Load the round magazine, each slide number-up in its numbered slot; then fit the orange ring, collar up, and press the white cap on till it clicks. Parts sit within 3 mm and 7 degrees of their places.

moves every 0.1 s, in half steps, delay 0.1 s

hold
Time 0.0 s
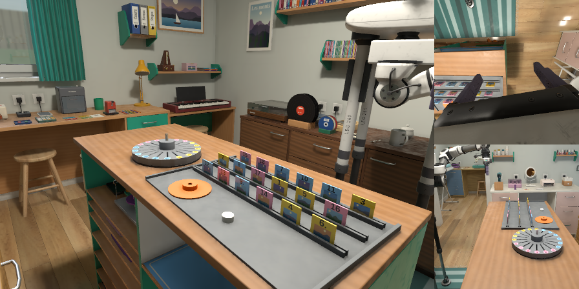C517 R634522398500600501577500436110e713483438

Re499512493
Re500532482
Re497548473
Re498540477
hold
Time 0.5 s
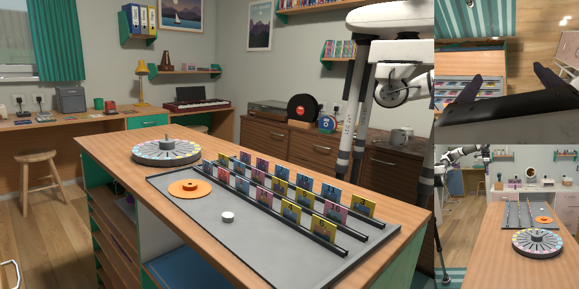C517 R634522398500600501577500436110e713491434

hold
hold
hold
B501498500
B504494500
B508487500
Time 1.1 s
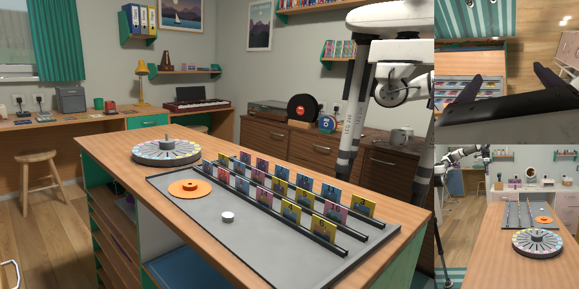C517 R634522398500600501577500436110e712491434

B513479500
B517472500
B520466500
B522462500
B525459500
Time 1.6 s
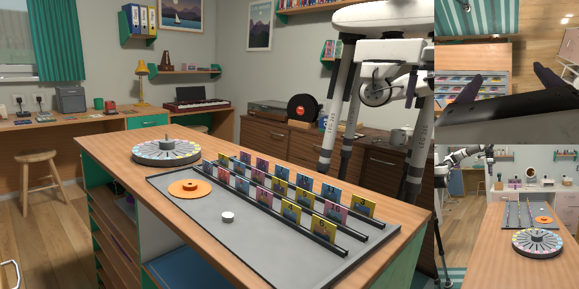C517 R617522400500600501577500436110e696491436

B526457500
B527456500
B526457500
B525459499
B522462499
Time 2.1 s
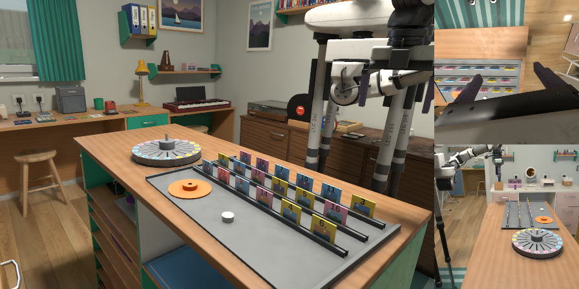C517 R592522404500600501577500436110e671491440

B520467500
B517472500
B513479500
B509486500
B504493500
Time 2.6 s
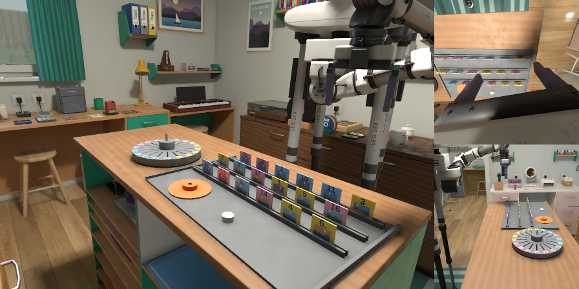C517 R577522406501600501577500436110e655491442

hold
hold
hold
hold
hold
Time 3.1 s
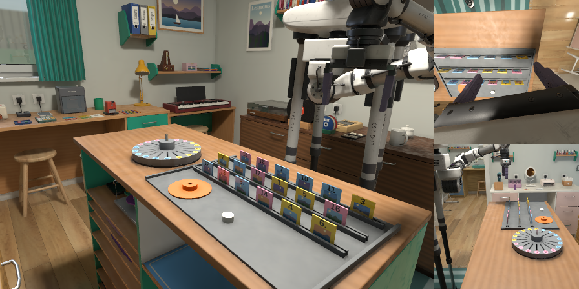C517 R576522407500600501577500436110e655491442

R494504511500500500460
R486508523500496500460
R475514544500488500460
R465518560500478500500
R459520568500468500460
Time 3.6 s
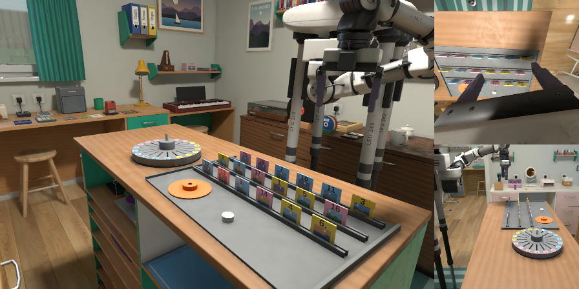C517 R572524414501600500582500442088e654490442

R459520568501462501460
R461522564501460501460e491468508
R464522564501458501460e487468506
R464522564500458500470e481490490
R462522563500458500500e478502482
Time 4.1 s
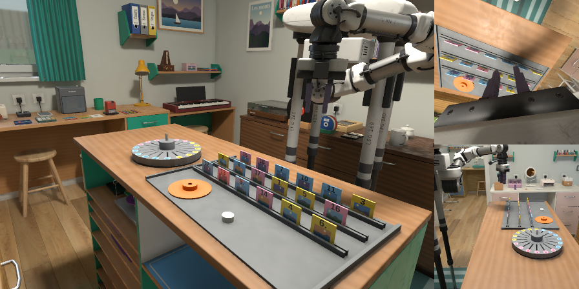C517 R562530431501600500596499474016e651484443

R462524563501458501500e473500481
R462524563501458501500e470502478
R464524564501458501500e465508472
R462526563501458501500e458518465
R462528563501458501500e451524460
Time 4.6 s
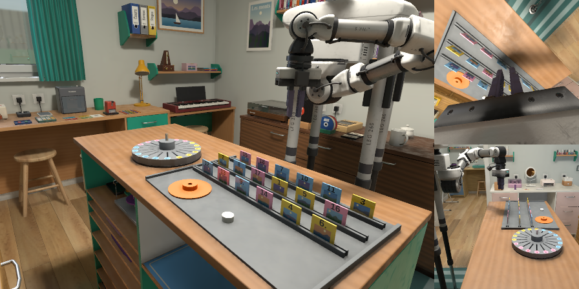C517 R553536447500600500600500510014e643485436

R464530562500458500500e447520462
R465530560500458500500e442516466
R465532560501458501500e442504474
R465536560501458501500e439500477
R466542558501460501500e435508475
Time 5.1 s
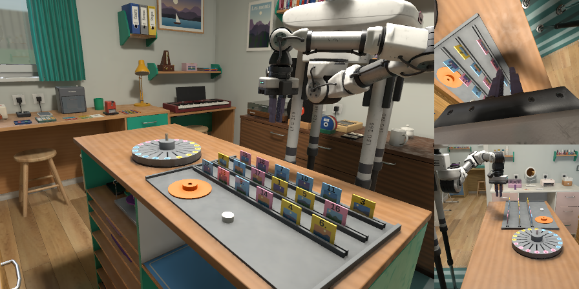C517 R544544462500600500590500544014e629488428

R469548552500466500500e435512475
R473550542500476500500e443502484
R484540527500486500500e464496492
R494528514
R498514504501498501500
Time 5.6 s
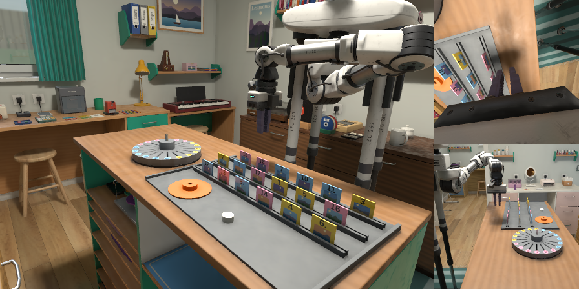C517 R539554471500600499580500560014e617489425

hold
hold
R500500500
hold
R496502496
R488506492
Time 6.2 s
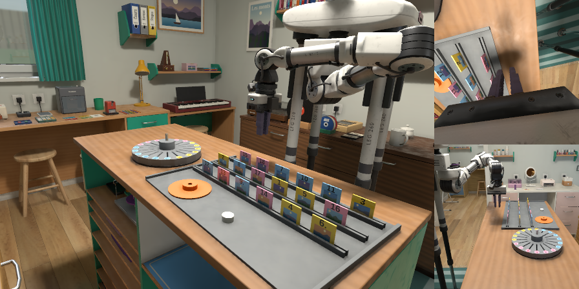C517 R539555471500600500580500560014e617489424

R475512484
R458518473
R447530467
R444546467500502500500
R456556475
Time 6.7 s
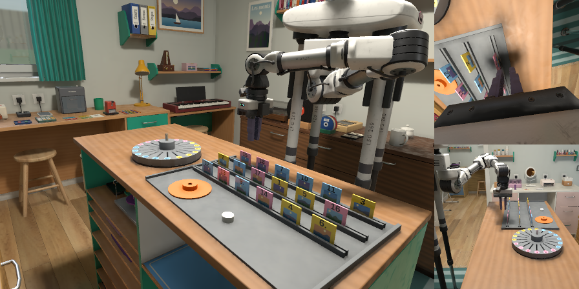C517 R529561465500600500580500560014e608492422

R475558487
R493548495
R500532500
R500518500
hold
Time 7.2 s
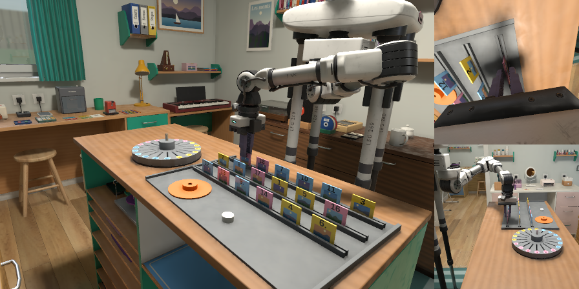C517 R525572463500600500580500559014e604497420

hold
hold
R500500500500500500486
hold
hold
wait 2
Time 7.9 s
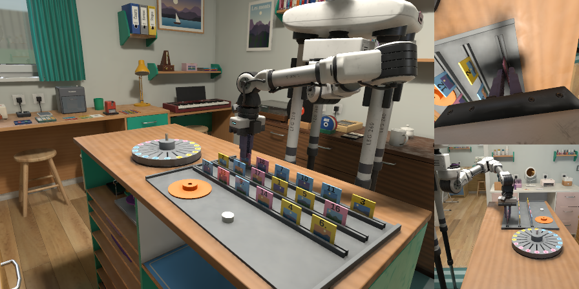C517 R525572463500600500580500559003e604497420

hold
R500498500
R500494500
R500484500
R501470499
R496448501
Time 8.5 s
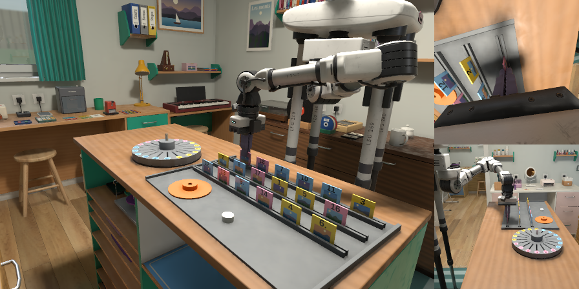C517 R525570463500600500580500559002e605496421

R487424506
R466416519
R441422533500502500500e430484506
R418442546500504500500e395506502
R405464553500504500500e380508510
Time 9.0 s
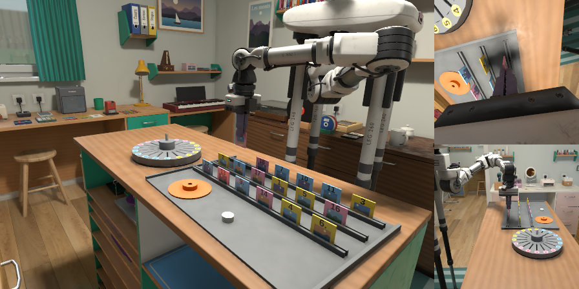C517 R517552468500600500581500559002e593491422

R399482555500504500500
R398492556500504500500
R395498556500506500500
R395500556
R395500556500504503500
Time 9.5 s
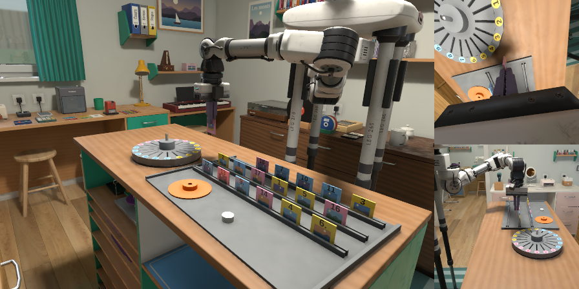C517 R492548481501600500583499555002e563490431

R398500556500504503500
R396502555500506503500
R395504556
R396508555500504500500
R401514554500504500500
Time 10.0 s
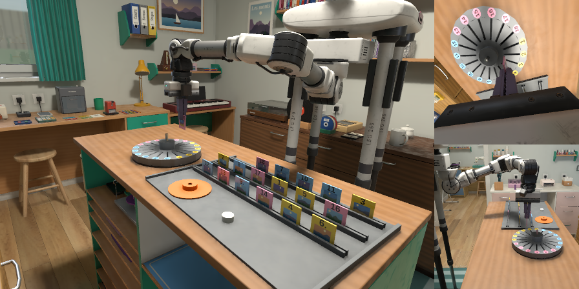C517 R466549496501600500585499552002e539493447

R412524546
R431534534500502503500
R455536521
R477532510
R491520502
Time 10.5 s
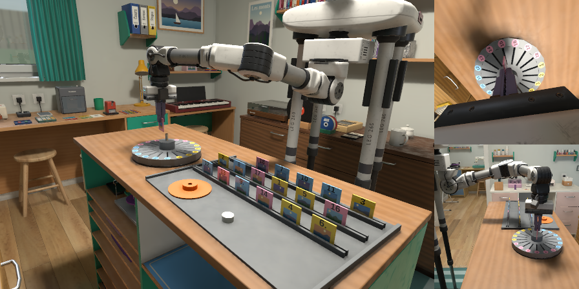C517 R449555505501600500586499551002e526499459

hold
hold
hold
R501512501
R501524504
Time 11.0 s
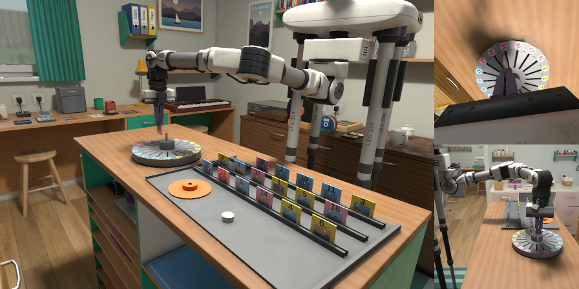C517 R448557506500600500586500551002e526500459

R501536504
R501538501
R501536501
R500530500
R500526500
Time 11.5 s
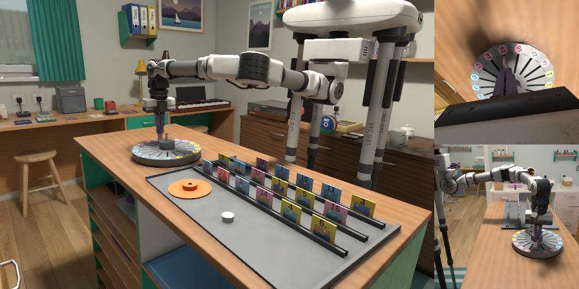C517 R449566506500600500586500551002e526504458

R500524500
R500524500
R500520500
R500512500
hold
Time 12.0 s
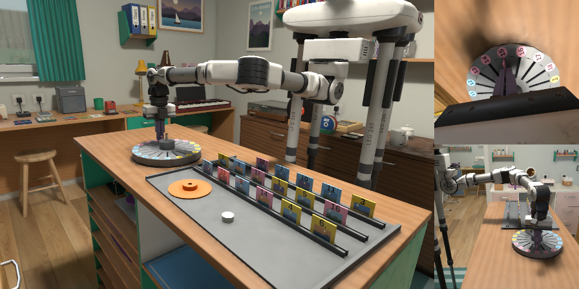C517 R449571506500600500586500551002e525506458

hold
R500500500500500500512
hold
hold
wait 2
R500496500
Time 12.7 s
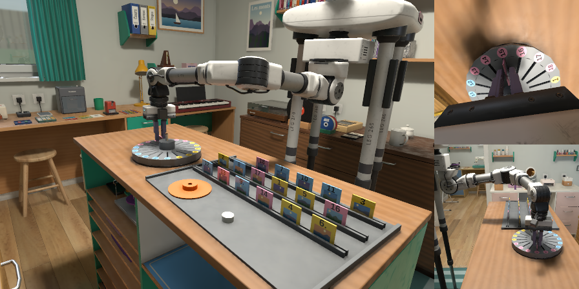C517 R449571506500600500586500551014e525506458

R500490500
R500476500
R503464497
R513452488
R528448475
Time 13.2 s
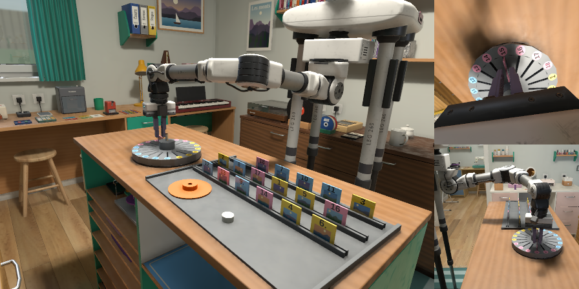C517 R449566506500600500586500551014e527503457

R554454455499498501500
R572466439500496500500
R585480427500494500500
R586490426
R589498426500494500500
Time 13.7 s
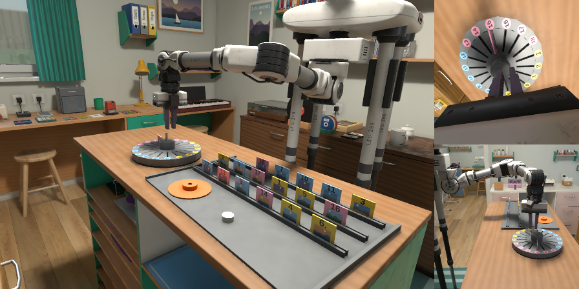C517 R464557492499600500585501553014e543496441

R588500427500494497500
R588500424500494497500
R588500424500496497500
R588502424500496500500
R586504426500494500500
